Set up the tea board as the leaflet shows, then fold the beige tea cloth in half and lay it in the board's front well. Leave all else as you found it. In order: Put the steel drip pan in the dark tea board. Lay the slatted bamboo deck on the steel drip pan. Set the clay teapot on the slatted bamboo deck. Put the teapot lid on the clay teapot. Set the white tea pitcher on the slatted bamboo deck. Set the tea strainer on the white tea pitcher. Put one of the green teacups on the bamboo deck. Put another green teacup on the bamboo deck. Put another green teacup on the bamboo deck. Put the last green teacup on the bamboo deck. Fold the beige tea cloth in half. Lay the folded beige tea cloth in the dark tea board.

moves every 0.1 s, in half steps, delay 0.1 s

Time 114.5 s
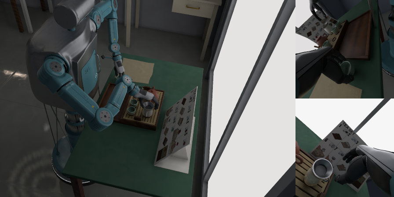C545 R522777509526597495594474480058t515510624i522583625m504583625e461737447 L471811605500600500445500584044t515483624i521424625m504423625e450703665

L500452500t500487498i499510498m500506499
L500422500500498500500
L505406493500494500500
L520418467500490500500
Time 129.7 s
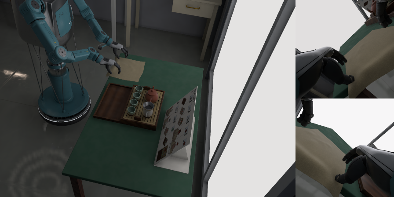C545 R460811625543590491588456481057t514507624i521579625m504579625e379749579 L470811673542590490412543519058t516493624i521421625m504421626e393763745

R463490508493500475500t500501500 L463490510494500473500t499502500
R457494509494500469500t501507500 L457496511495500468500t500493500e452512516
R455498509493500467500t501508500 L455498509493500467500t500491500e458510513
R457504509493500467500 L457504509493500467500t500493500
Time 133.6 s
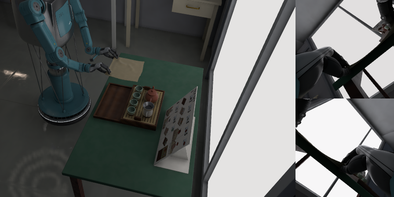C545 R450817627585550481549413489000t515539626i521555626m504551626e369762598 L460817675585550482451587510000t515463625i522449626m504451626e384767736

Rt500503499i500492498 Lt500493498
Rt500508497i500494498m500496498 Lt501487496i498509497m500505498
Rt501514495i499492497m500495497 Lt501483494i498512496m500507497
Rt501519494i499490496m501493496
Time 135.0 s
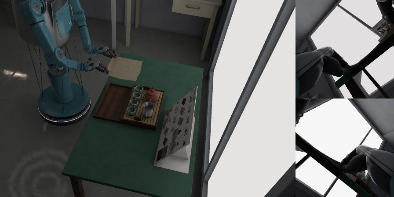C545 R441815629581555482554417488000t515539626i522552626m504551627e366762591 L452815677581556483446583512000t515462625i521451625m504453626e378768744

R420476517504500518500e464494454 L420476517504500518500
R426476515504500520500 L428476515504500520500
R451464510504500522500 L453462510504500522500
R480450504505500525500 L480450504505500525500
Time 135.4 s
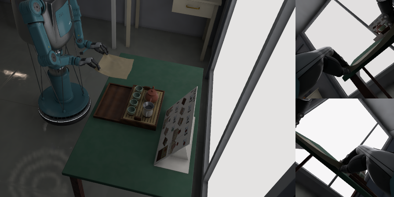C545 R426809632572568484566426486000t515539626i522553626m504551627e359760581 L436810680572568485434573514000t515462625i521451625m504453626e367766756

R516442497506500529500 L516442499506500529500
R543442491507500533500e531466461 L542440493507500533500e524498505
R559446488507500533500e545462468 L557446488507500533500e547500490
R565454489507500533500e548462476 L565456487507500533500e563502479
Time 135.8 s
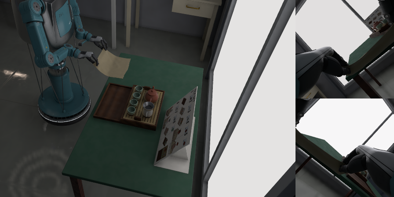C545 R432798630554583488582445483000t515539626i522553626m505551627e364753573 L443798679554583488418555517000t515462625i521451625m504453626e370765758

R563468487507500533500e548466484 L564470485507500533500e572500471
R561482487507500535500 L560482485507502535500
R561492487509500535500 L559492488507500535500
R563498489509500535500 L561498487507500535500
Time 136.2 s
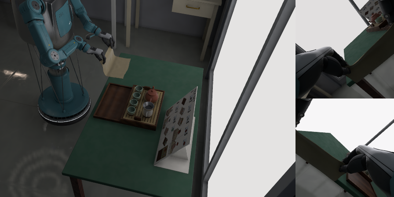C545 R445794628531595493593468480000t515540626i522553626m504552627e374746571 L455794676531595493407532520000t515462625i521451625m504453626e386765751

R565510487507500533500 L564510485507500533500
R567522486506500531500e550472516 L567522486507500533500
R565536487507500533500 L565536487507500533500
R561546487509500533500 L561546487507500533500
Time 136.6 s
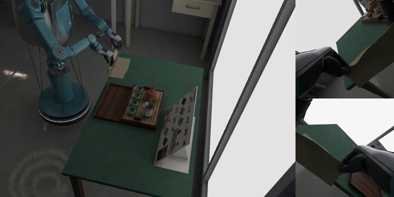C545 R457797626510599497597490479000t515540626i522553626m504552627e385741575 L467797674510600498403510521000t515462625i521451625m504453626e401760740

R553550489508500531500 L555552489506500531500
R547550490506500527500 L547550490503500526500
R537546492503500516500 L535544493501500516500
R527540492501500506500 L526540497502500508500
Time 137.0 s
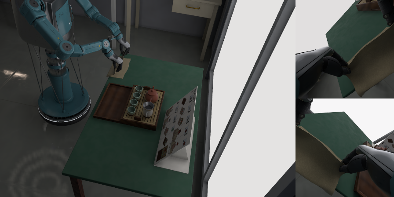C545 R467808624488599503597513479000t515540626i522553626m504552627e393739584 L477808671488599502403488521000t515462625i521451625m504453626e410754729

R515534495 L518534498
R511526496 L514526497
R506516499 L508516498
hold
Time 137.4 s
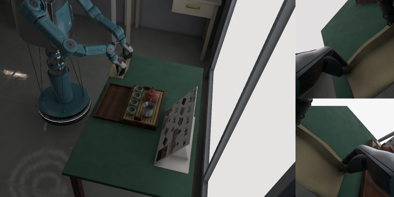C545 R471815623486599503597514479000t515540626i522553626m504552627e395740589 L481815671486599503403485521000t515462625i521451625m504453626e412753725

R500500500
hold
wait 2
R502498500 L500498500
R506498499t501511496i499495498m500498498 L502496500t501489496i500504498m500499499
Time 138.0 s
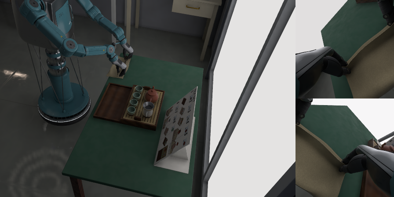C545 R471815623486599503597514479000t515540626i522553626m504552627e395740589 L481815671486599503403486521000t515462625i521451625m504453626e412753725

Rt500493499i499513501m499513499 L502496500t500507499i501487501m500483501
R504498499t500477499i499524499m500522499 L502498500500500498500t500521499i500473500m500473500
R512498498499500496500t500473499i499523499m500526499 L512498498499500496500t500525499i499473500m501471500
R522498496499500494500t500481499i500516498m500517499 L522498496498500492500t500518500i499480499m501483499
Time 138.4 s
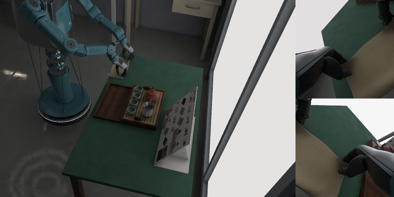C545 R472814622488599503597513479035t515522625i521573626m504572626e395740589 L482814671487599503403487521035t515478625i521429626m504428626e412752725

R525496495498500490500i500507499 L525496495498500490500
R524490495498500488500m500502500 L524490495498500488500t500502500
R512478498496500480500 L512478498496500480500
R498468500494500473500e480504463 L498468500494500473500
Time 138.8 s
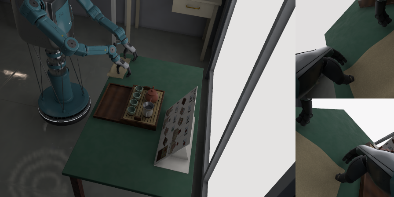C545 R477811621500600500598500479050t515514624i521579625m504580625e395740589 L487811669500600500402500521050t515486624i521420625m504421625e412752725

R482464502493500467500 L484464503493500467500
R470464504493500465500 L473464506493500465500e456532552
R455476507493500465500 L455476507493500465500
R443490510492500463500 L441490510492500463500
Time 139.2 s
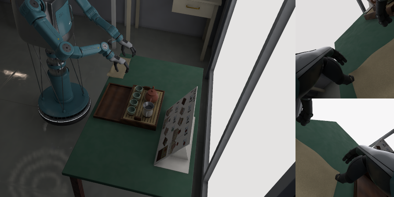C545 R471804622526596495594474480050t515514624i521579625m504580625e386744580 L481804671526596494406527520050t515486624i521420625m504421625e403760735

R437500511492500463500 L437500511492500463500i500501500
R437504511492500463500 L437504509492500463500
R438506509492500463500e446532495 L439506511492500463500
R440508508492500463500e451528500 L439506511492500463500e424518520
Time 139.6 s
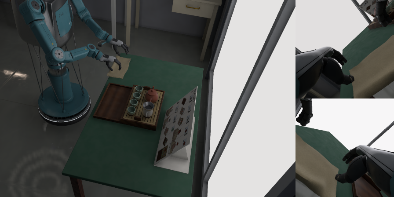C545 R460804624548587490585451482050t515514624i521579625m504580625e374751577 L470804672548587489415549518050t515486624i521421625m504421625e385767742

R438508509492500463500e452528506 L439506511492500463500e430512517
R437512511492500463500e454530514 L438512509492500463500e439508513
R447532509492502463500e465532530 L446532507494498462500e464504501
R462554506493502465500 L460554506494498462500
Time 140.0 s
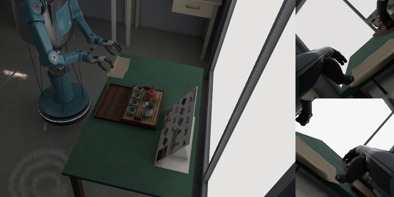C545 R448807626570570486568428485050t515514624i521579625m504580625e364758581 L459807674570570486431571514050t515486624i521421625m504421625e373768745

R478566504491500465500 L476566503493500465500
R492564502492500469500 L492564500494502469500
R510546498496500478500 L511546496496502478500
R524530495498500488500 L525528493496502489500
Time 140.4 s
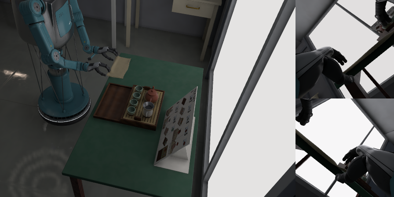C545 R448819626584551483550414489050t515514624i521579625m504580625e364764596 L458819674584551482451586511050t515486624i521421625m504421625e378769735

R531514494 L531514494
R531504494 L531504494
R520498496 L520500498
hold
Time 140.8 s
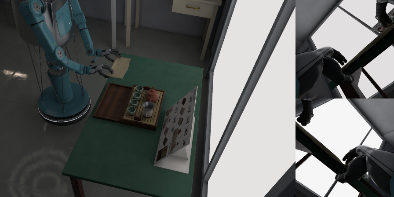C545 R453820625585550482549413490050t515514624i521579625m504580625e368763601 L463820673585550481451587510050t515486624i521421625m504421625e383767729

hold
R500500498 L500500500
hold
hold
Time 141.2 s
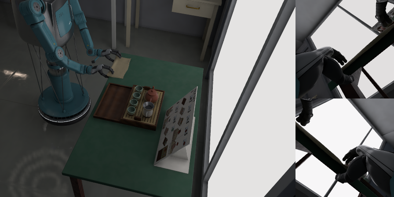C545 R453820625585550482549414490050t515514624i521579625m504580625e368763601 L463820673585550482451587510050t515486624i521421625m504421625e383768729

hold
R502502498
hold
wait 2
R498496502t500506500i500495500m500495500 L498498500502498500500t500495500i500505500m500505500
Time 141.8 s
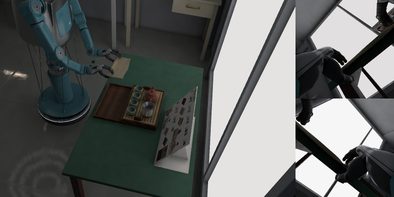C545 R453820625585550482549414490050t515514624i521579625m504579625e368763601 L463820673585550482451587510050t515486624i521421625m504421625e383768729

R496494503 L496496501
R494496501i500495500m500495500 L496496501t500495500i500505500m500505500
R494496501t500504500i500496500m500495500 L496496501t500496500i500505500m500505500
R496494501t500503500i500496500m500495500 L496494501t500496500i500505500m500505500
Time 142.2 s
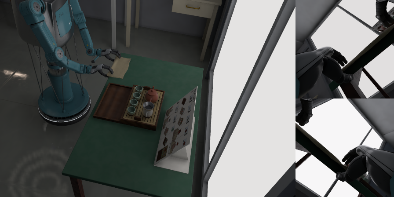C545 R452819625585550482549414490037t515521624i521573625m504572625e367763599 L462819673585550483451586511037t515480624i521428625m505428625e382768730

R496494501t500503500i500496500m500495500 L496494501t500496500i500505500m500505500
R496494501t500504500i500496500m500495500 L496496501t500496500i500505500m500505500
R496494501t500504500i500496500m500495500 L496494501t500496500i500505500m500505500
R496494501t500504500i500496500m500495500 L496494501t500496500i500505500m500505500
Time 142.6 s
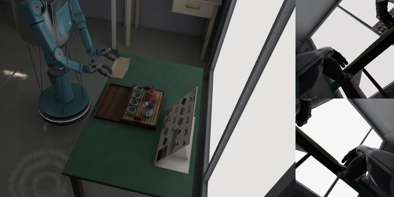C545 R451817625585550482549414490027t515525624i521568625m504566625e367763598 L461817673585550483451587511026t515475624i521434625m505434625e381768732

R496496501t500504500i500496500m500495500 L496496501t500496500i500505500m500505500
R496496501t500504500i500496500m500495500 L496496501t500495500i500505500m500505500
R496494501t500504500i500496500m500495500 L496496501t500495500i500505500m500505500
R494496501t500504500i500496500m500495500 L496496501t500495500i500505500m500505500
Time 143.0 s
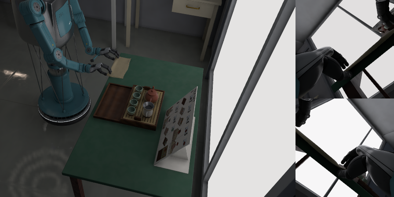C545 R450816626585550482549414490017t516529624i521563625m504560626e366763596 L460817673585550483451586511014t515470624i521440626m505441625e381768733

Rt500504500i500496500m500495500 L496498501t500495500i500506500m500505500
R496500501t500504500i500496500m500495500 L496500501t500495500i500506500m500505500
R496500501t499504500i500496500m500494500 L496500501t500495500i500506500m500505500
Rt499505500i500496500m500494500 Lt500495500i500506500m500505500
